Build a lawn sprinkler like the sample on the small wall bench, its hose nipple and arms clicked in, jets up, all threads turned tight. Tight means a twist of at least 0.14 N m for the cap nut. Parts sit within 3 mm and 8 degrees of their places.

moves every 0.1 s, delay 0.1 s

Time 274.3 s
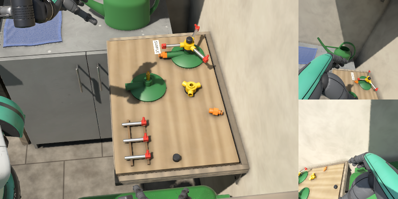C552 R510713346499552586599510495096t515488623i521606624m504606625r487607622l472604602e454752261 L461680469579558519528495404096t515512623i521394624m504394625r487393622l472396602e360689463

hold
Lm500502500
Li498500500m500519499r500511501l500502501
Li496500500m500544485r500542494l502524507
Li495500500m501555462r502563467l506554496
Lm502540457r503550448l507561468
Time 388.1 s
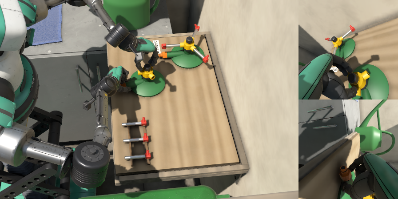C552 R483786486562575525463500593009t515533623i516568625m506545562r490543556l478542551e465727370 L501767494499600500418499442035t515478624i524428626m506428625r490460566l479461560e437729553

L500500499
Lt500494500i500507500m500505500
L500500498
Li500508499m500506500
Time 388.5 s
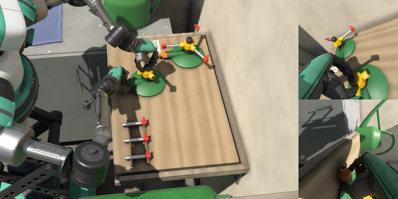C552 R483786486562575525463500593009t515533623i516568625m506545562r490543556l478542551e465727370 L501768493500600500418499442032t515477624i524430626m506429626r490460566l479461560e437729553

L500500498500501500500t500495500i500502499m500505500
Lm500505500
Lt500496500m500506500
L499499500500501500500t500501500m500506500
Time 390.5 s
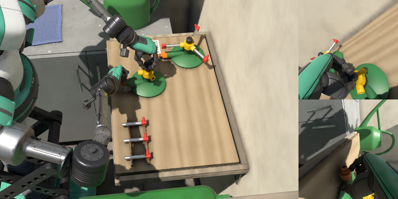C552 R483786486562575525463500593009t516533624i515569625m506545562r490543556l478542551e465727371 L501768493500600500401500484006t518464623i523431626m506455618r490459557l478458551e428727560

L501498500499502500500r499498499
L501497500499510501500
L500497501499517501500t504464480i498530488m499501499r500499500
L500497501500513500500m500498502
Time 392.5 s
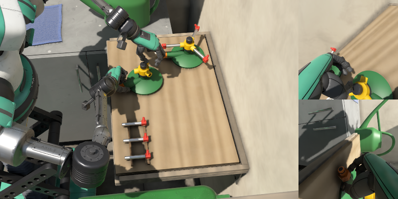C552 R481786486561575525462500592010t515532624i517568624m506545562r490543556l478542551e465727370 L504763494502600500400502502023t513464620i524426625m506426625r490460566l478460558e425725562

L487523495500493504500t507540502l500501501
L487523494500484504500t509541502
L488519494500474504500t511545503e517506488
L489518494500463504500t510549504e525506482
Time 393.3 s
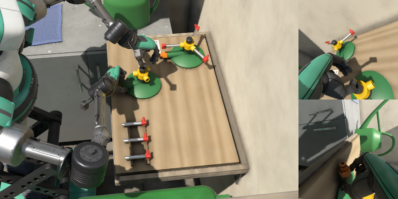C552 R480786485561575525462500593009t519533623i516569624m506545562r490543556l478542551e465727370 L502764494501600499417500444021t523464620i523428625m506428625r490460566l479461560e437727553

Lt498549502
L492519494t492534504i500502500m500503500
L485519489t490518505i500504500m500505500
L479519486t490516504i500504500m500505500
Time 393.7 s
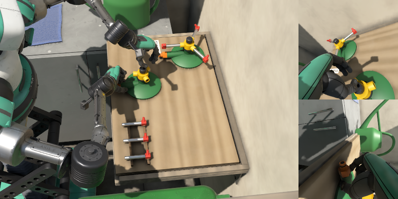C552 R481786485561575525462500593009t520533623i517569625m506545562r490543556l478542551e465727370 L501764494501600498419500442020t525464620i523429625m506429625r490460566l479461560e437727553

L482516489t491518507i500504500m500505500
Lt492521510i500504500m500505500
L495513499501501503500t493521511i500499500m500505500
Lt494520510i500501500m500501500
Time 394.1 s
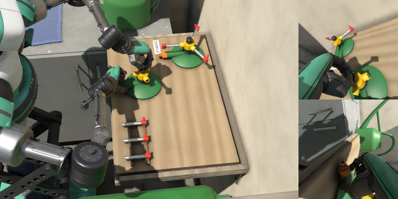C552 R481786485561575525462500593009t520534623i517569625m506545562r490543556l478542551e465727370 L497766490501600499418500442002t522450614i524431626m506435625r490460566l479461560e438728552

L497515500501501503500t494518509
Lt493518509
L498515500501501504500t493518509
L498515500500501504500t493518509
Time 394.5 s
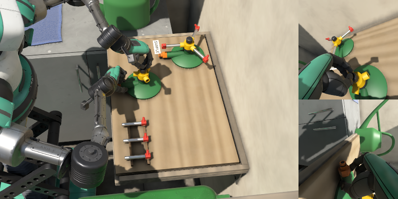C552 R481786485561575525462500593009t520534623i517569625m506545562r490543556l478542551e465727370 L496765489502600499418501443001t522448615i524429626m506435626r490460566l479461560e438728552

Lt493518509
Lt494517509
hold
L499516501t494517508
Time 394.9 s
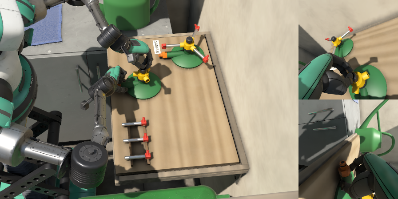C552 R481786485561575525462500593009t520534623i517569625m506545562r490543556l478542551e465727370 L496765489502600499417501444000t521446616i524428626m506434626r490460566l479461560e437728553

L499516501501504504500t494516508
L499517501501525504500
L499517501501542503500
L498516500501532503500t494516508
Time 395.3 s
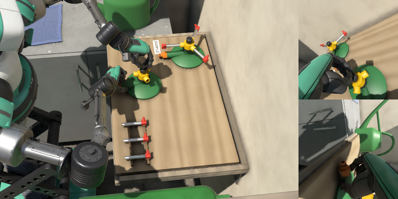C552 R481786485561575525462500593009t520534623i517570625m506545562r490543556l478542551e465727370 L496765490501600499406501465000t521444616i524428626m506435626r490460566l479461560e434728555

L497516499500513503500
Lt494517509
Rt496516494i501481494
L498516497501503504500t494517508
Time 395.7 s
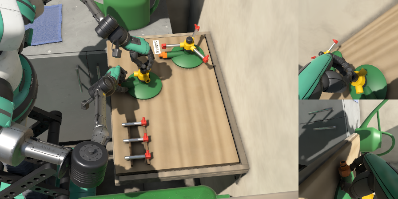C552 R481786486561575525462500593009t520534623i516569625m506545562r490543556l478542551e465727370 L496765490502600499401502484000t521442616i524427626m505435626r490460566l479461560e428727560

L498516497501514504500t494516508
L497516496501524504500e487498508
L496516496500519504500i500505499e490497506
Lt494515506i499509498m501504498
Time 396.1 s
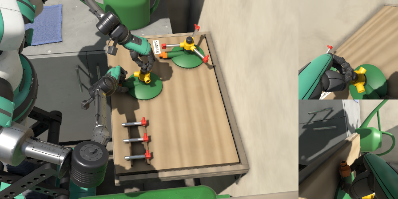C552 R481786486561575525463500593009t519534623i515569625m506545562r490543556l478542551e465727370 L497765490502600500400502505000t521440616i524425627m505436626r490460566l479461560e425726563

Lr500500498l500499499
Ll500499498
L495515496501503504500
L495515496501511504500
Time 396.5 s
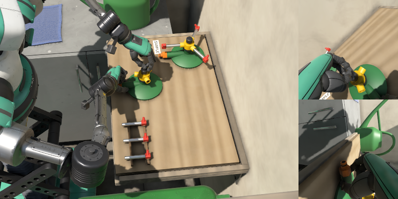C552 R481786485561575524463500593008t520534623i515569625m506545562r490543556l478542551e465727370 L497765490502600499400502508000t521441615i523426626m505436625r490460565l478460558e423725563

L495515495500518504500
L495514495500514504500
L494514496
Lt495514507i500510498m501503499r500499499l501500499
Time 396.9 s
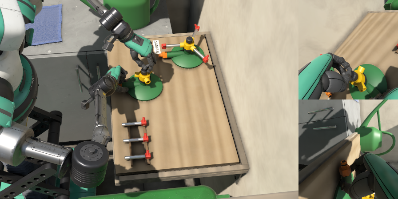C552 R481786485562575524463500593008t520534623i514569625m506545562r490543556l478542551e465727370 L497766490502600499403502524000t521440615i523425626m505438624r490460564l478460558e421724564

Rt495515495i504481494 Lt495513507i500511498r500499498
L493514497501503504500t495512506m501504499
L494514497501511504500
L494514497501518504500
L494514497500514504500
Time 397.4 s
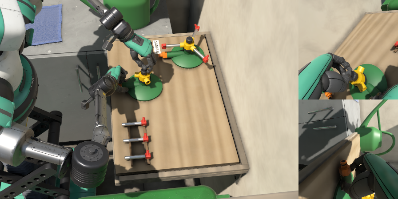C552 R481786485561575524463500593008t521534623i516570625m506545562r490543556l478542551e465727370 L497766490502600499405502530000t521440615i524426626m505439624r490459563l479460557e420724565

Lt495510506i499512498m501503499r500500499l500500499
Rt493515495
L493514496501502504500t495508505i499513497m501503499
hold
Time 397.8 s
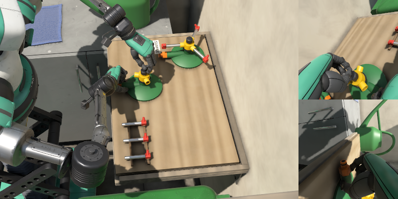C552 R481785485561575524463500593008t521534623i516570625m506545562r490543556l478542551e465727370 L498766490502600499409503540000t521440614i523426626m505440623r490459562l479460556e419724565

Lt496506505i500514498m501504499
L493513496
L494510497t495514507i500511498m501500500l500500501
L495508498t494529509i500505499m501492501r500500502l500500502
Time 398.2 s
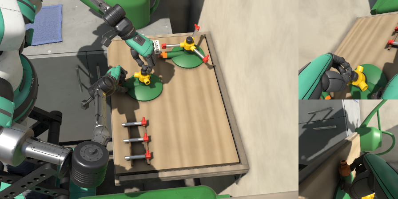C552 R481785485561575524463500593008t521534623i516570625m506545562r490543556l478542551e465727370 L498766490502600499409503541000t521439615i524426626m505440624r490459562l479460556e419724565

L496507498t494539509i500501499m501487501r500501503
Lt494542509m501485502r500501503l500500502
Rt492514495i502480494 Lt494543507m501486502r500500502
Lt497523502l500500501
